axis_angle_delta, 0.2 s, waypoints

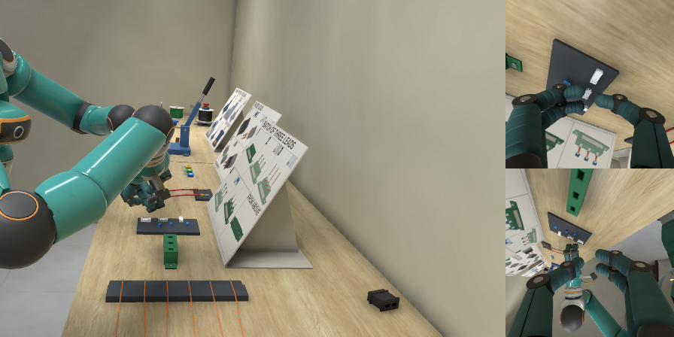R 414 -11 142, -5 72 -69, -87 -37 -32, 16, tips 0 -17 145, 12 16 146, -12 16 146. L 437 191 40, 33 1 -94, -37 92 -12, 12, tips 0 15 130, 12 -14 130, -12 -14 130. Base. Camera 421 -1020 435, 21 95 -22, 98 -19 9

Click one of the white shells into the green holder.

right position: 0.0 0.0 0.0; gripper: 1.6; thumb: 0.0 0.0 0.0; index: 0.0 0.0 0.0; middle: 0.0 0.0 0.0
left position: 0.1 0.3 -0.2; rotation: -0.33 0.04 0.94 10.0; gripper: 1.1; thumb: 0.0 0.0 0.0; index: 0.0 0.0 0.0; middle: 0.0 0.0 0.0
base: 0.0 0.0 0.0
